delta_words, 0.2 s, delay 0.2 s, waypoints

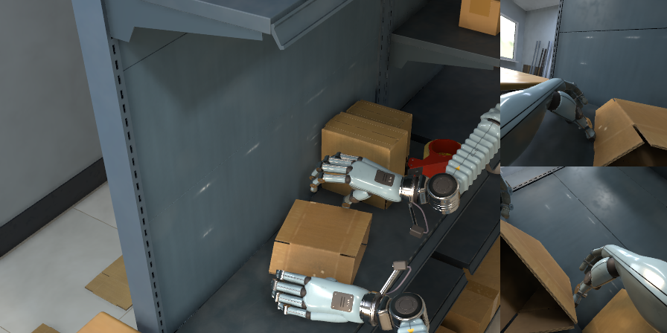R 132 1035 1329, -51 77 39, -80 -59 12, 70, tips 18 46 128, 25 132 127, 6 132 127, -11 133 122, -27 136 106. L 54 1097 1117, -22 58 78, 95 30 4, 70, tips 16 -45 128, 25 -132 127, 6 -132 127, -11 -133 122, -27 -136 106. Camera 1124, -3 58 81, 100 5 0

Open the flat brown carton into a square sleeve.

R left 4 up 11 near 9 tipaway 0 open 1t500500500i500500500m500499500r500500500l500500500 L right 2 down 2 away 5 tipaway 0 open 2t499502500i500500500m500500500r500500500l500500500
